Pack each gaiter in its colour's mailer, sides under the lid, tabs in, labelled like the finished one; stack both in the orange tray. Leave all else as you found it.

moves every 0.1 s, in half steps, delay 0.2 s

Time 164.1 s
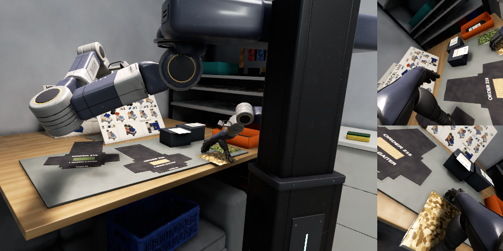C512 R532587511500600500435500576096t515465607i521629608m504629609r487630606l470624584e628545491 L435535497505599516469517406096t515512623i521394624m504394625r487393622l472396602e424526397

R505490497500486500500t500510509m500489509r500489509l502491510
R507496495500470500500t500510508i500493505r500494504
R509500493498464500500t500506504i500494504m500494504r500494504l501496504
R509502493498464500500t500499499i500495504m500498501r500497502l501498502
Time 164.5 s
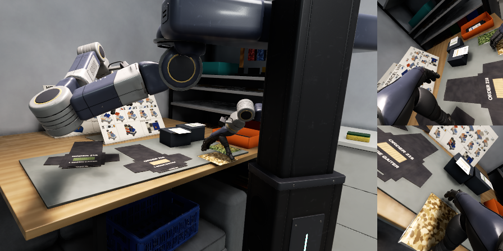C512 R532584511500600500427501568096t515472614i521623613m504621617r487622612l471617592e630542492 L435535497505599516469517406096t515512623i521394624m504394625r487393622l472396602e424526397

R509500491500464502500t500498499e526452516
R509500491500462502500t500499500e524448517
R509500493498462500500t500502501
R509500493498464500500t500501500i500498501m500499501
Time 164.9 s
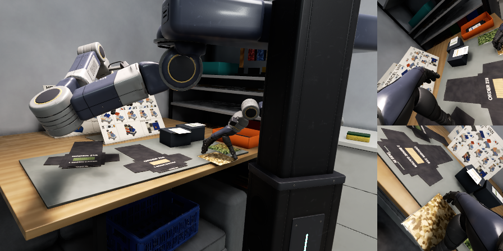C512 R534584509500600499411501545096t515473615i521618617m504619618r487619614l472615594e636532495 L435535497505599516469517406096t515512623i521394624m504394625r487393622l472396602e424526397

R507500493498464502500t500504501i500497501m500498501
R507502493498464502500t500501501i500500499m500500501
R507502491500464500500t500501501i500501499
R509500491500462500500
